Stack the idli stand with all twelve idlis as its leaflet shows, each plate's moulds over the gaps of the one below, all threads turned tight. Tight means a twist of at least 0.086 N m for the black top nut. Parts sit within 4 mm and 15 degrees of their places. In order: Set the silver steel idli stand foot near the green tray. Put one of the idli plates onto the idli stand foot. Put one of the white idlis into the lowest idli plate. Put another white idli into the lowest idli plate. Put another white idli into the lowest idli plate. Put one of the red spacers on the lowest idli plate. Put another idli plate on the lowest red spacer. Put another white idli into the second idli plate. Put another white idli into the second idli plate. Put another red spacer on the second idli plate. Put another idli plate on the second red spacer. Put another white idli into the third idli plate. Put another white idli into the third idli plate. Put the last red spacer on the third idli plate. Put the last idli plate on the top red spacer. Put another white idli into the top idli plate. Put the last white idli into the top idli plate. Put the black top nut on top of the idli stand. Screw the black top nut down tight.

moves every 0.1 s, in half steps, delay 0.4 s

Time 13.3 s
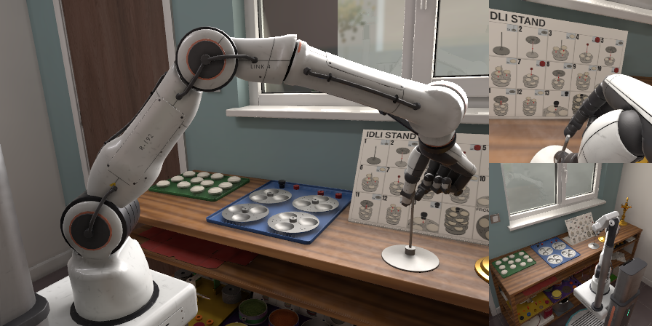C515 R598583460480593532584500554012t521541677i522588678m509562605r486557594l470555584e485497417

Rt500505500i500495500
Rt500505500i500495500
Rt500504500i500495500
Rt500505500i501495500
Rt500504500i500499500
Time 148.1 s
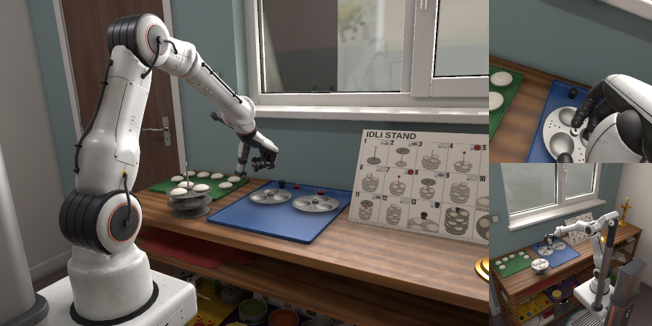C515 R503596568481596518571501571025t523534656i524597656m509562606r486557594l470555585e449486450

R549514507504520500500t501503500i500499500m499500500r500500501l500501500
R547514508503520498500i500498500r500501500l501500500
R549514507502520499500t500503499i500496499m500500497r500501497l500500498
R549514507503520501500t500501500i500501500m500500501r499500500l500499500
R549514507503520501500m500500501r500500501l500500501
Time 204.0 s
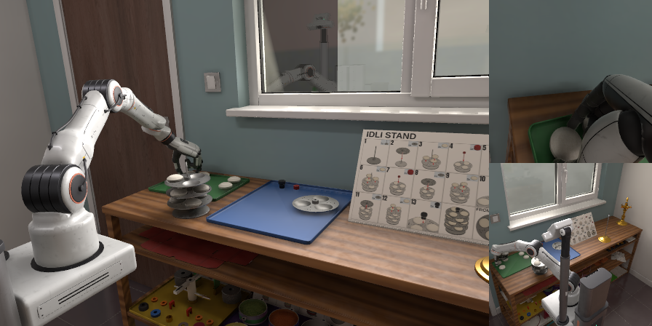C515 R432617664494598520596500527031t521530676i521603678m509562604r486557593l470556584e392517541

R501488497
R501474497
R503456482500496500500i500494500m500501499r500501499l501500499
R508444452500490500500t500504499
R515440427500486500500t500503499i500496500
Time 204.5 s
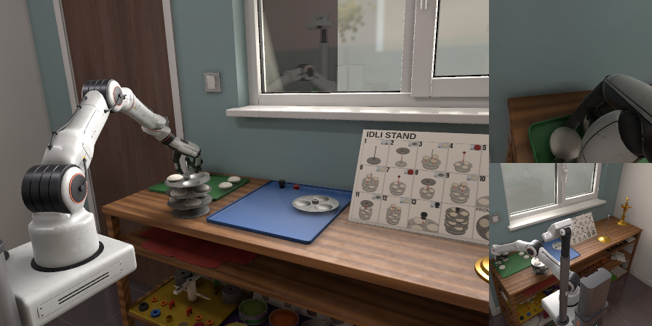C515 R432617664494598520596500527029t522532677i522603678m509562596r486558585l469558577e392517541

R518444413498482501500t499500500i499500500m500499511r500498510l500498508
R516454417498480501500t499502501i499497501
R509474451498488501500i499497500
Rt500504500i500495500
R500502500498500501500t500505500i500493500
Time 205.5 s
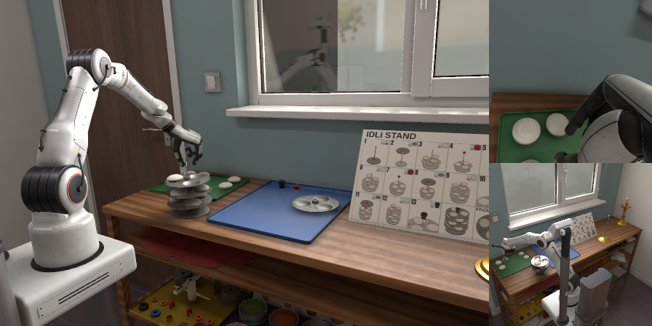C515 R435600645491598519591500542013t521542677i521591679m509561605r486557594l469556584e393496521

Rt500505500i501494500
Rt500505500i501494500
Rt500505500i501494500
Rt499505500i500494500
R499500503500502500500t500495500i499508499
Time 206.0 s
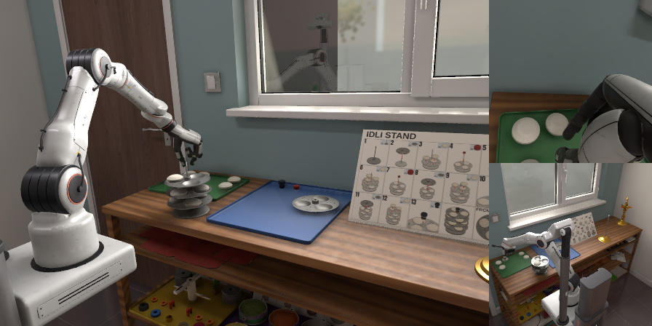C515 R435600645491598519591500542002t522548677i523582679m509562605r486557594l469556584e393496521

R496502512500506500500t500488500i498516500
R489510528500510500500t500483500i498522501
R484516546500518500500t500483500i499519500
R480522558500522500500t500483500i500517499
R479524563500524500500t500485500i500514499
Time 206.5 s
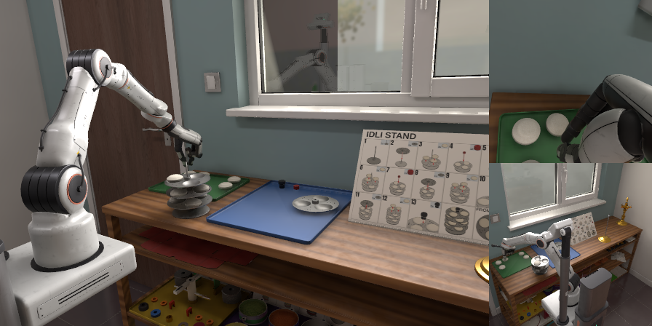C515 R435600646491598519591500541000t521551677i523579678m509562605r486557594l469556584e393496521

R482520554502520499500
R488512536502514499500
R493504519502508499500
hold
hold
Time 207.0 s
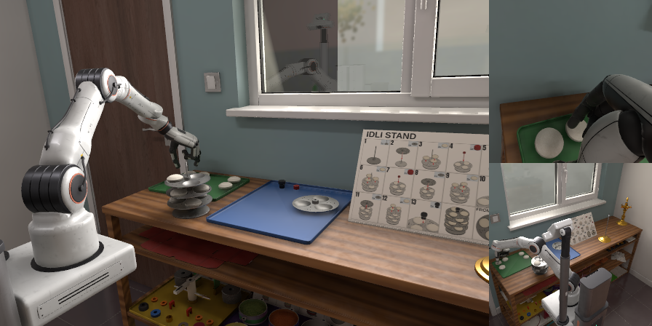C515 R431606660494598520597501523039t521525677i522609678m509562605r486557594l469556584e391509535

hold
hold
R512508500
R521518503
R517528501
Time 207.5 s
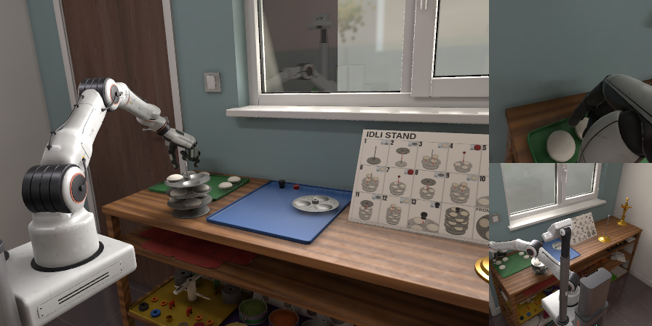C515 R429607664496598520598500518043t521522677i522610678m509562605r486557594l469556584e390516540

R509532499
R501532497
R501528497
R499512498
R501502497
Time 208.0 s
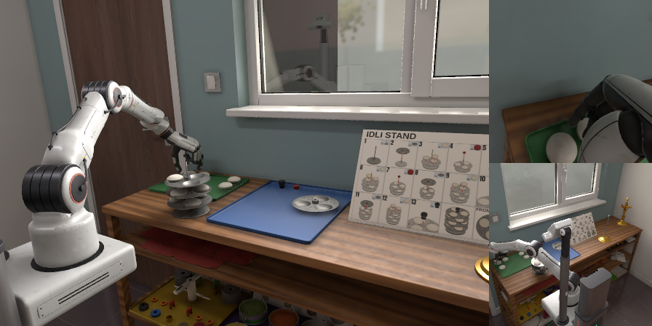C515 R432611665496598520598500518043t521522677i522610678m509562605r486557594l469556584e391518542

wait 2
Rt500507500i500495500
hold
Rt500507500i500495500
Rt500505500i500494500
Rt500505500i500494500
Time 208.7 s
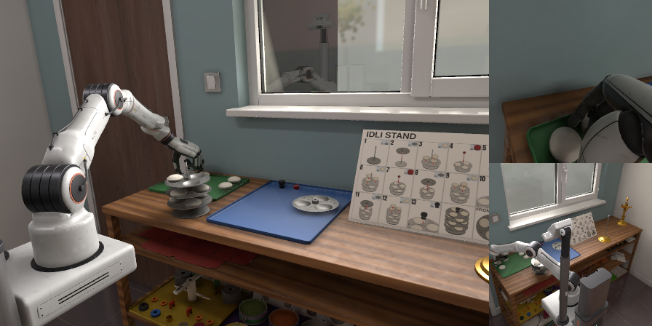C515 R433617665496598521598500519043t521522677i522610678m509562605r486557594l469556584e391520543

Rt500502499i500497499r500500499
Rt500505499i500495499m500500497r500501496l501500497
Rm500499495r500500496l501501496
Rt501506499i500495499r500500496
Rm500500495r500500496l500501496
hold
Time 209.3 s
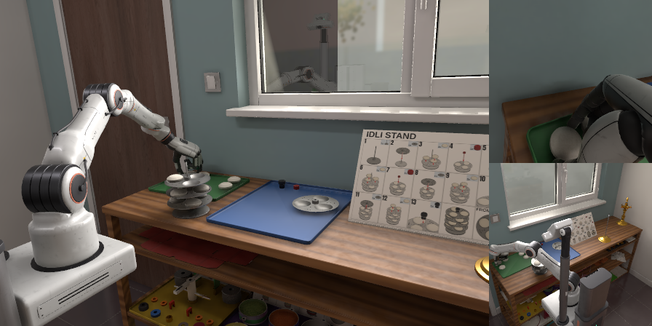C515 R433617665496598521598500519032t521530677i522604678m509562605r486557594l469556584e391520543

Rm500500496r499501496l500501497
Rm500501497l500501498
R501488497
R501472497t500504500i501495500m500501498r500502498
R504456481500496500500
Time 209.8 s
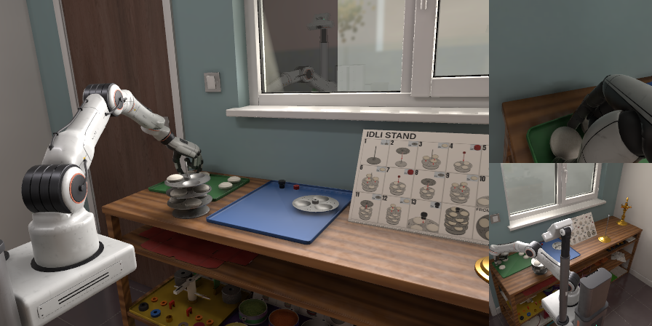C515 R433617665496598521598500519030t522531676i521603678m509561598r486557587l470557578e391520543

R509442451500490500500
R512438426500484500500t499506499i500495499
R516442414500478500500
R518450408498476501500
R518452408498476501500
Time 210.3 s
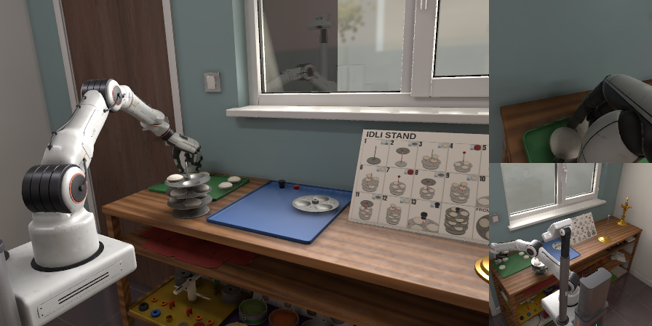C515 R433611662496598520598500521029t522532677i522602678m509562594r486559584l469558576e391517541

R518452408498476501500
R518452408498476501500
R518452406498476501500
R518452408498476501500
R518454408497476502500
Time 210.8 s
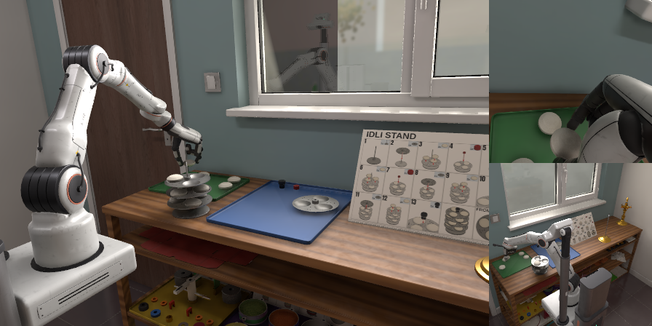C515 R437597639492598520591499541028t520533677i521601678m509562594r486559584l469558576e393494518

R518454408497476502500
R516454409498476501500
R515456412498476501500
R515460415498476501500
R516460414497476502500
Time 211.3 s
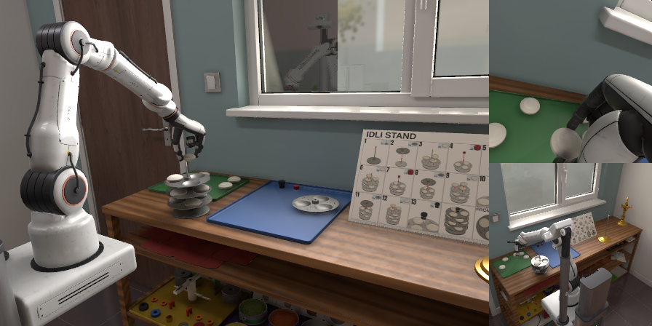C515 R441584614488598517580499560027t520533676i521601678m509562594r486559584l469558576e392481493

R515460412498476504500
R516460409499474503500
R516464407498474501500t502504499
R518468406498474501500
R518478406497474502500
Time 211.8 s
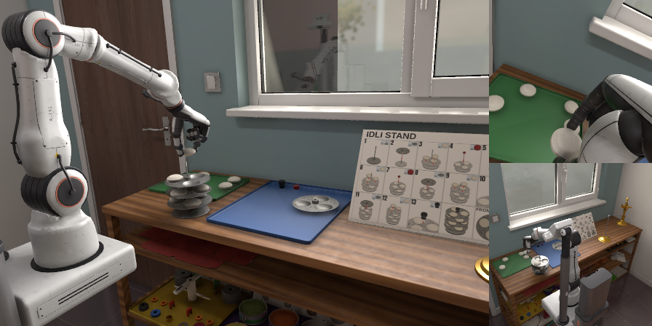C515 R446573590485598514565499576027t520533676i521601678m509562594r486559584l469558576e385477472

R519492403497474502500
R518516408497474502500
R514546429498474504500t499504500i501495500
R512564455498478504500
R508560479497482502500
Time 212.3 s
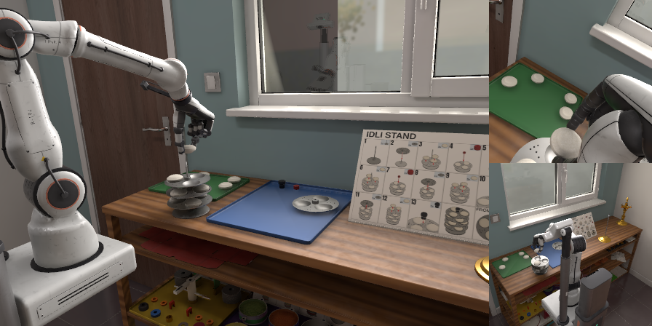C515 R450566564483598510545498589027t522534676i521601678m509562594r486559584l469558576e375478461

R503540493
R502518499498496501500
hold
hold
hold
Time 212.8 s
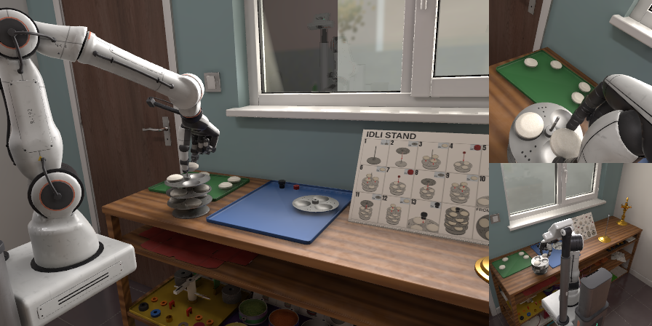C515 R452578550480598506527499596027t521533677i522600678m509562594r486559584l469558576e377478465

hold
hold
hold
R498500501
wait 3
R502508499
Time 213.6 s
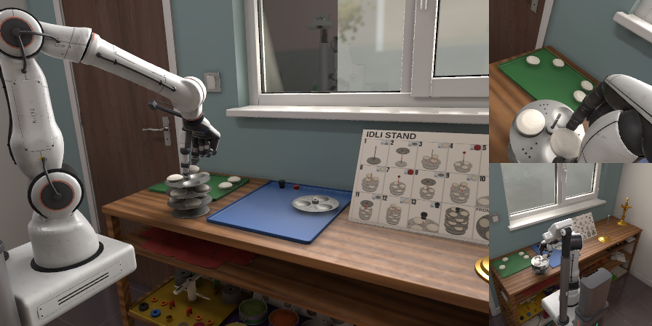C515 R453580550480598506526500596027t521533677i522600678m509562594r486559584l469558576e379477466

R500518500
R500528500
R500532500
R499530498
R500520500
R500508500
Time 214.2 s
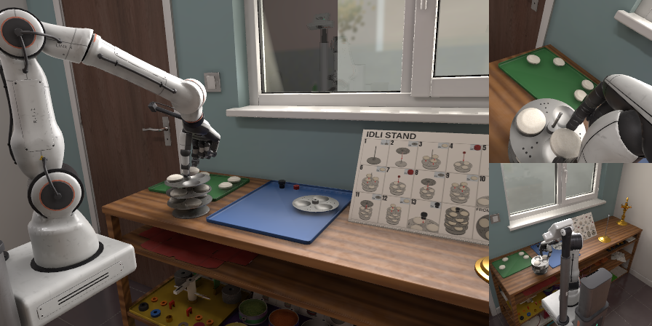C515 R453582550480598505526500596027t521533677i522600678m509562594r486559584l469558576e380477466

hold
R499500498
hold
Rt501504499i500497499
Rt500501500i500499500
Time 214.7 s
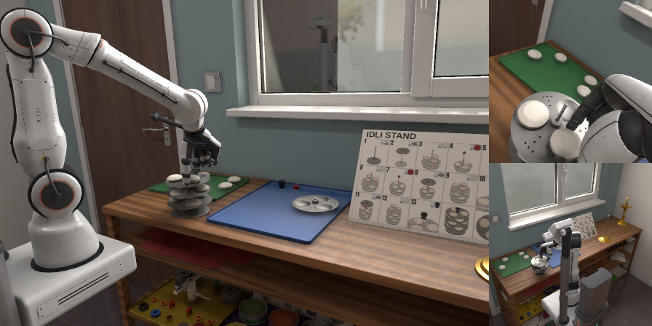C515 R453588550479598505526500596027t521533677i522600678m509562594r486559584l469558576e383477468

Rt500499500i500501500
Rt500498500i500501500
Rt500498500i500502500
Rt500497500i500502500
Rt500495500i500505500m500500502r500499502l500499501
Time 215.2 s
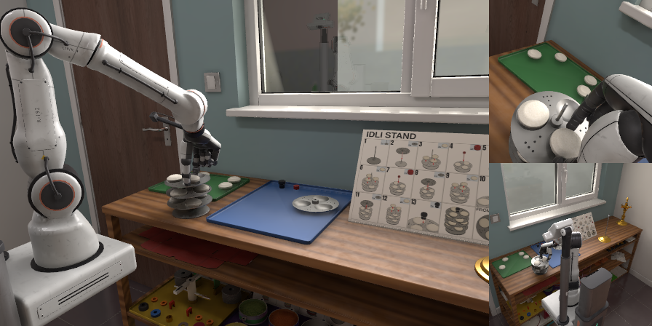C515 R452589550480598506526500596027t521533677i522600678m509562594r486559584l469558576e383477468

Rt500491500i500509500m500499506r500499503l501498504
Ri500507500m500500508r500501505l501498504
Rm500500507r500501505l501498504
Rm500500505r500500503l501499503
Rr500500503l500500503
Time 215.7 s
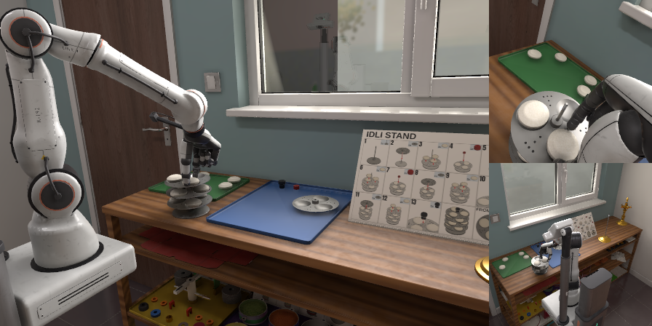C515 R452588550480598506526500596033t521529677i521604678m509562594r486559584l469558577e383477468

R500496500m500500502r500499502l500500502
R500482500r500499502l500500502
R498462501
R495434510499498498500r500499502
R489416528500496500500
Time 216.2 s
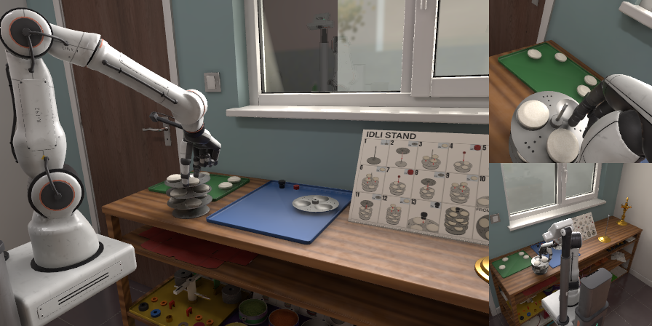C515 R452588550480598506526500596043t521522677i521611678m509562604r486559590l470555582e383477468

R483416551500496500500
R476430570500494500500
R469458586500494500500
R467486594501494502500
R467510597501494502500
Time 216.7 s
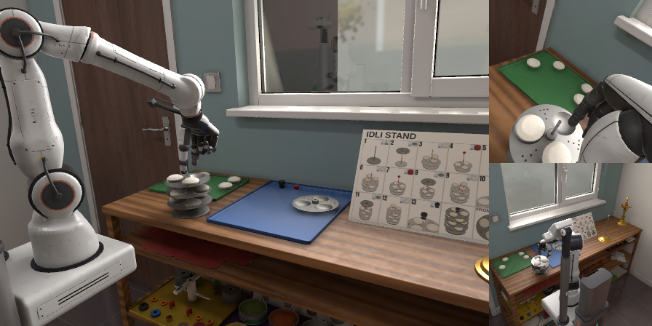C515 R451576553480598505525500597043t521522677i521611678m509562605r486557594l469555585e378477465

R467526597503494501500
R469538593503494501500
R470544590504494500500
R470548588504494500500
R469552586504496500500
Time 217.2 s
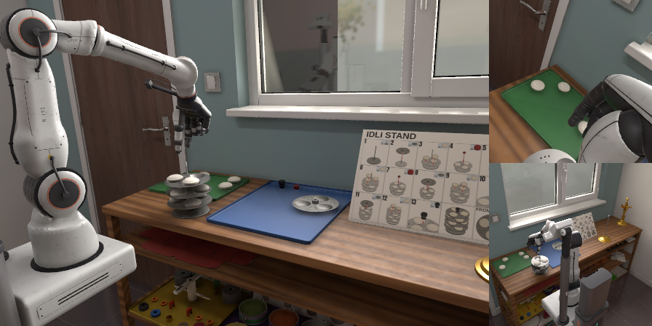C515 R444567576480598503520502598043t521522677i521611678m509562605r486557594l469555585e385477470

R471554585504496500500
R471556585506496501500
R473556584504494500500
R473556584504494500500
R473558584504496500500
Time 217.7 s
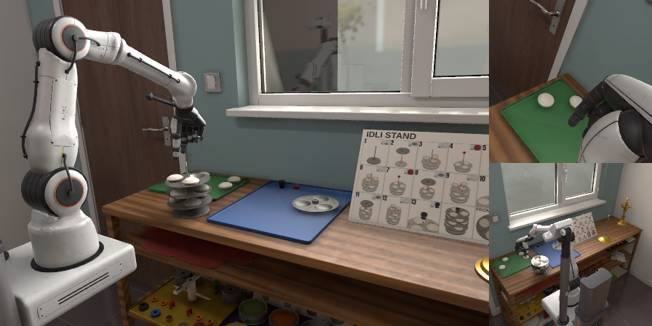C515 R435579602480598501514502599043t521522677i521611678m509562605r486557594l469555585e395480486

R472558582504496500500
R473556581504496500500
R474554578504496500500
R482540557504496500500
R488526536
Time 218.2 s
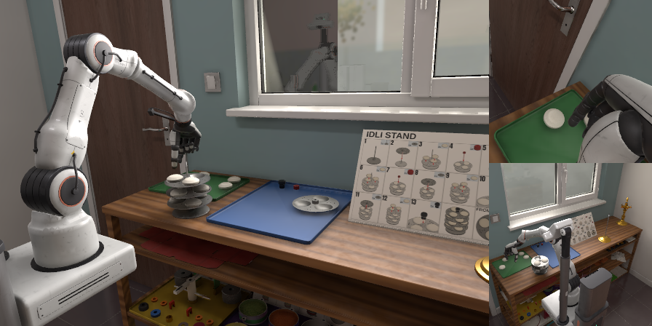C515 R427595625479598500508502600043t521522677i521611678m509562605r486557594l469555585e402489507

R496510517
hold
hold
hold
hold
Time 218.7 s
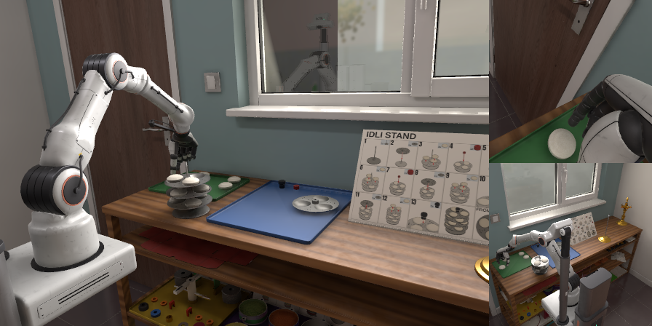C515 R421607643480598499503501600043t521522677i521611678m509562605r486557594l469555585e404500523

hold
R502498496
hold
hold
hold
R502508506
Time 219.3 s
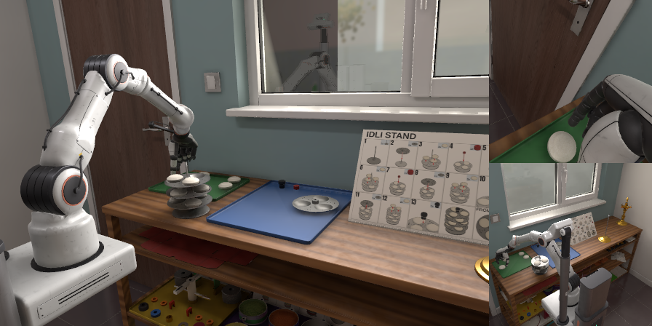C515 R421607644480598501504500600043t521522677i521611678m509562605r486557594l469555585e404500523

R504518517
R501530513
R500534504
R502532499
R502524499
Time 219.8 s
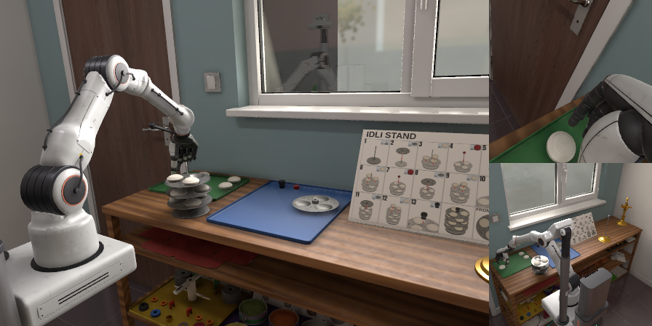C515 R422609645480598501504500600043t521522677i521611678m509562605r486557594l469555585e404501524

R501512497
hold
R501498497
hold
Rt501504500i500497500
